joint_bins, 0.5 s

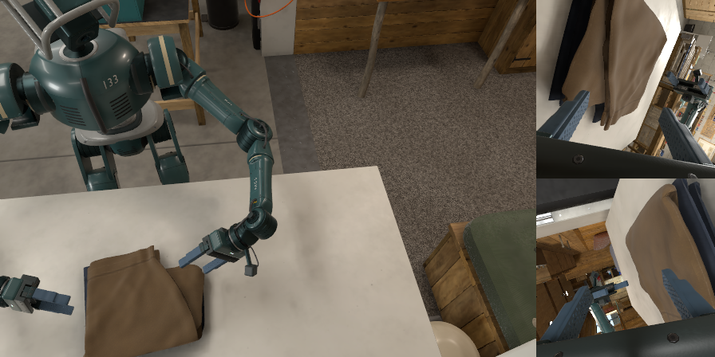R joints 61 47 -64 79 -47 42 21, 602 -143 149, 38 87 -31, -14 -28 -95, 84. L joints 63 38 -52 62 -64 78 16, 584 168 132, 5 -84 -54, 3 -54 84, 84. Torso joints 350. Base. Camera 1024 226 1086, -55 17 -82, 29 96 0

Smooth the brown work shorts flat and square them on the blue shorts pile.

136 134 101 173 113 85 157 195 120 127 134 112 137 133 109 176 127 128 128 128
